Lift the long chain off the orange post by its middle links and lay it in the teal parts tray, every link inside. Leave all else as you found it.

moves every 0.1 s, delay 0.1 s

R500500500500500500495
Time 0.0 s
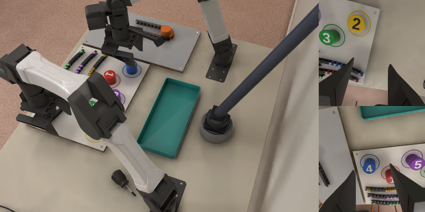C554 R479729462501600498465499406075 L427729400501600502462502407075

R499500502499504502500
R497500504498510504490
R499500508498517506500
R503499514497524506491
R508496520497528508500
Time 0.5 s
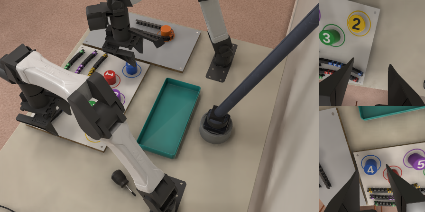C554 R480731465500600498455498411051 L427729400501600502462502407075

R511493524496531508490
R515494526496532508500
R517495528496532507491
R518498528497532506500
R519499529497531506490
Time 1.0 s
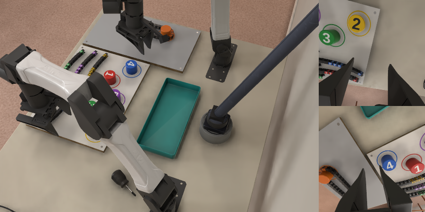C554 R487729476495600498429495430032 L427729400501600502462502407075

R519500528497531506500
R520501528497531506500
R520501528497531506500
R520503528497531506500
R519503529497530506500
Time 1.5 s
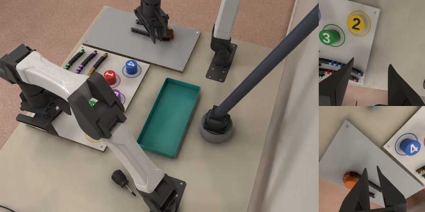C554 R497730489490600499408491463022 L427729400501600502462502407075

R518504529497530507500
R517504530498530507500
R517505530498529507500
R517506530498529507500
R516508531499529507500
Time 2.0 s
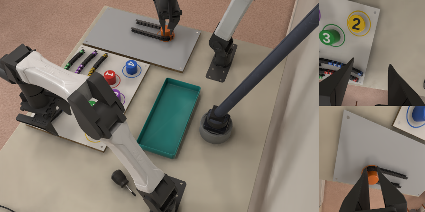C554 R505732500487599502401487494022 L427729400501600502462502407075

R516510529499529507500
R514512527499529506500
R512512522499527506500
R509511516498524505500
R505508509499518504500
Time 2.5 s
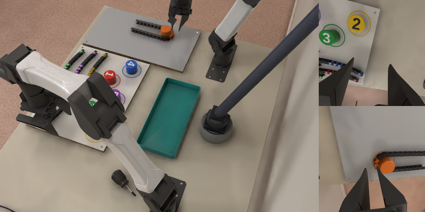C554 R513737510485599506406484529022 L427729400501600502462502407075

hold
hold
hold
R497501502500504504500
R495502503500507506500
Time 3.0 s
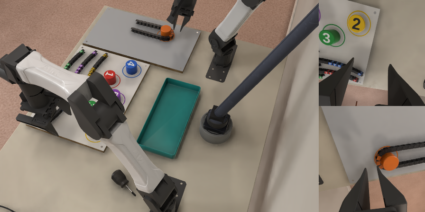C554 R513737511485599506408484535022 L427729400501600502462502407075

R493503506500510508500
R490501511502507508500
R487500515503504507500
R488506511502502505500
R491515505500502503500
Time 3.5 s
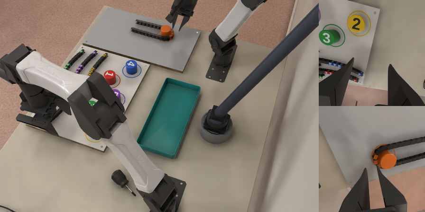C554 R512738514480598509411478539022 L427729400501600502462502407075

R494521500498502501500
R497525497
R498524496497502500500
R500500500500500500500
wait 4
R505501494497499500500
R508502491495498501500
R507504493497498502500
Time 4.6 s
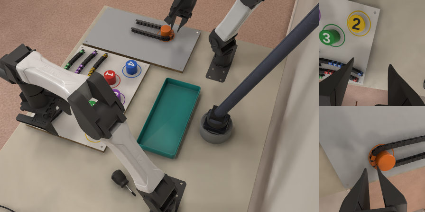C554 R511741514480598509411478539022 L427729400501600502462502407075

R504506496499498503500
R503512496499499501500
R501515497500501498500
R499514500
R499511500
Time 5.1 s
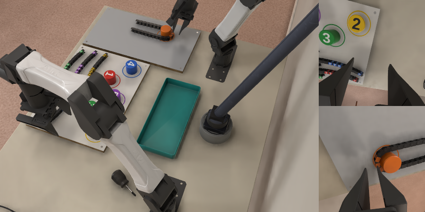C554 R513743513480598507411479540022 L427729400501600502462502407075

hold
hold
R496503505
R493501507502501498500
R495507506501501498500
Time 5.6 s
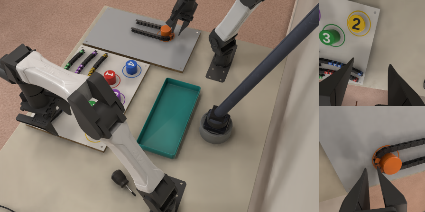C554 R513745513482598506410481540022 L427729400501600502462502407075

R496511504502501498500
R497511505502502499500
R501512502501501498500
R512511494499500496500
R523510488497499494500
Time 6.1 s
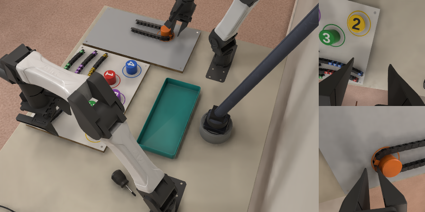C554 R512746513482598507410480540022 L427729400501600502462502407075

R529510485
R534511481496498493500
R536511479495498491500
R533509479
R521502485494499490500
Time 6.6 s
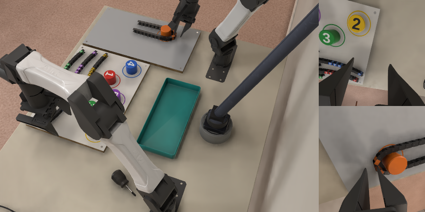C554 R517746512481598509411479540022 L427729400501600502462502407075

R508495492
R497493497494500490500
R489492503495500489500
R487492507
R491495506
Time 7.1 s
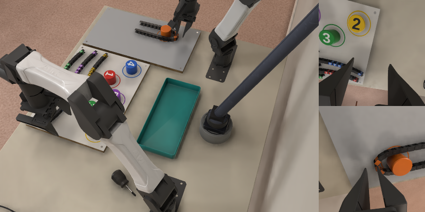C554 R515744512489599503408488539022 L427729400501600502462502407075

hold
hold
R500499501498502494500
R498501501497501492500
R497507502498501493500
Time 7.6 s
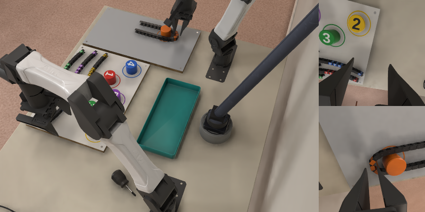C554 R514744512492600502409492540022 L427729400501600502462502407075

R497512503
R499513503501502497500
R500512503501502498500
R501508502501502497500
R502504499499501496500
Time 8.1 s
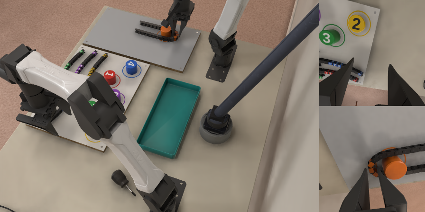C554 R513747512495600501409495540022 L427729400501600502462502407075

R503502499499501495500
hold
R502500499
hold
R501499500500501498478
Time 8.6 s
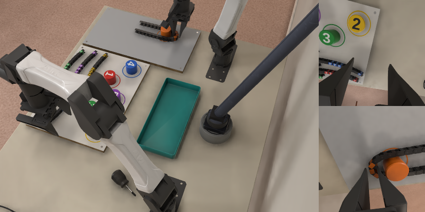C554 R514747512497600500408498540022 L427729400501600502462502407075

hold
R501499501500501498500
hold
R502499500499501497500
R508494495497501492500
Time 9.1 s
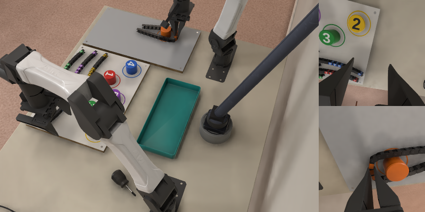C554 R514747512498600500408498540009 L427729400501600502462502407075

R514488490494501487500
R517476488491500481500
R517466489489500477500
R512459494491500479500
R506456499
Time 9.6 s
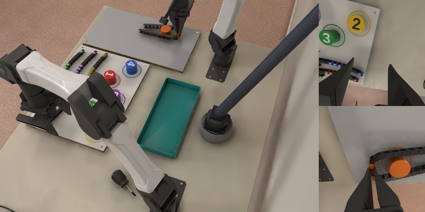C554 R515738511513599492409515539009 L427729400501600502462502407075

R502459498497499490500
R500464496499496494500
R496474490499490495500
R492482484499485495500
R488488478499480496500
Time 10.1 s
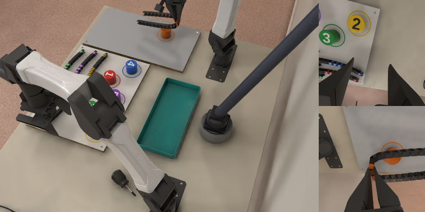C554 R513728509516598493407518533009 L427729400501600502462502407075

R485491474499477496500
R483492470499474497500
R482492468500473497500
R482492465500472498500
R484492462500472499500
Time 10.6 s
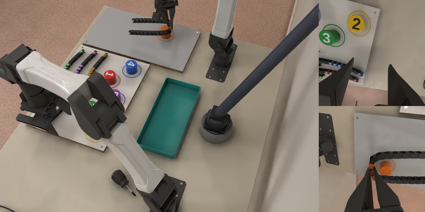C554 R505726496519598498402519501009 L427729400501600502462502407075

R485494461500472500500
R486495460500472500500
R489496460501472500500
R492497460501472499500
R492499458502472500500
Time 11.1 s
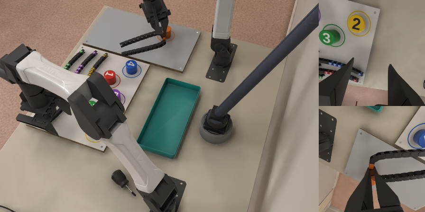C554 R500725479517598504407517468009 L427729400501600502462502407075

R491501458502472501500
R494503456503472501500
R497505456503472501500
R499506454503472502500
R499507453502472503500
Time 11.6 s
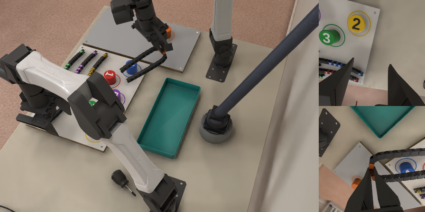C554 R501726462516598511424519439009 L427729400501600502462502407075

R500508453501472503500
R502508453501472504500
R507508455500473503500
R511509457500474503500
R513508461500476503500
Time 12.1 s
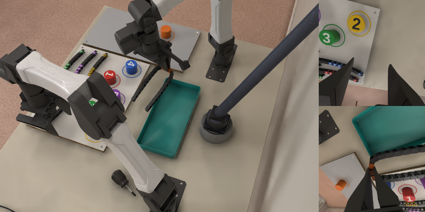C554 R506728446511598516445519419009 L427729400501600502462502407075

R513509466500479502500
R509508474501483502500
R506507482501488502500
R500505489501492502500
hold
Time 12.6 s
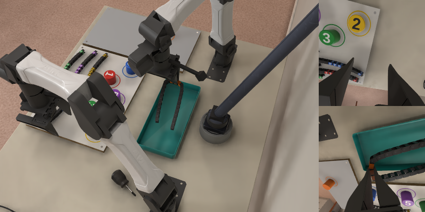C554 R512730437508598518462519410009 L427729400501600502462502407075

hold
hold
R496509491498503501500
R498516486497509500500
R498524484496513500500
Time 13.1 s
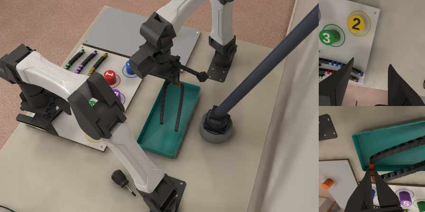C554 R512731437507598517461518410009 L427729400501600502462502407075

R499531484497515500500
R498537484496513500500
R495537483493510502500
R493532485488506505500
R493526490484502507500
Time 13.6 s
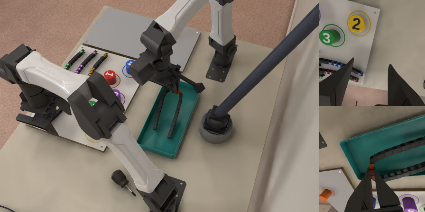C554 R512742434507599512450514414009 L427729400501600502462502407075

R496522496483501508500
R498517501483500509500
R502514506488499506500
R505513508
R504510506495498502500
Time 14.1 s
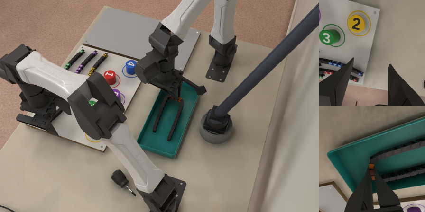C554 R513749435502600498448499415009 L427729400501600502462502407075

hold
R504505505
hold
R504505506500498499517
hold
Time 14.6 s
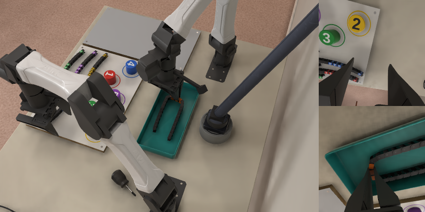C554 R513749435501600497449498414026 L427729400501600502462502407075

hold
R501502503500499500500
R501499502
R503489503501500499500
R506475504502500498500
R508459506502500497500
R506444505501500498534
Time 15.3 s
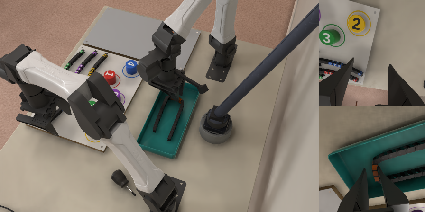C554 R515748437504600499449501414026 L427729400501600502462502407075

R501436502499500501500
R499438501498500502540
R499450500498500502520
R499463500499500502500
R501476501499500501500
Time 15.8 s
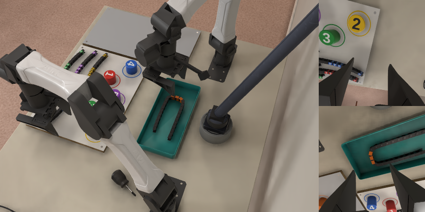C554 R512729435500600496449497414075 L427729400501600502462502407075

R502484502
hold
hold
hold
hold
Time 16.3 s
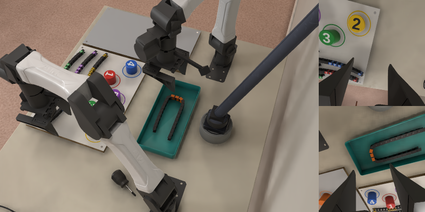C554 R513727436501600497449498414075 L427729400501600502462502407075

hold
hold
hold
hold
hold
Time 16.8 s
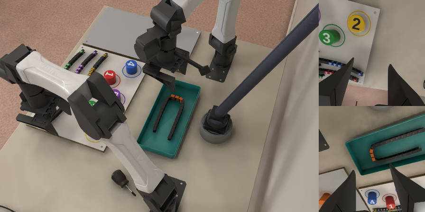C554 R513727436502600497449498414075 L427729400501600502462502407075

hold
hold
hold
hold
hold
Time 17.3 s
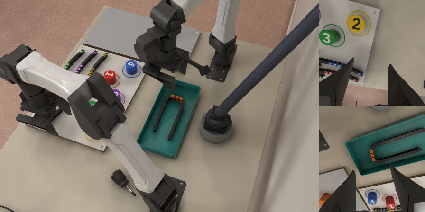C554 R513727436502600497449498414075 L427729400501600502462502407075

done
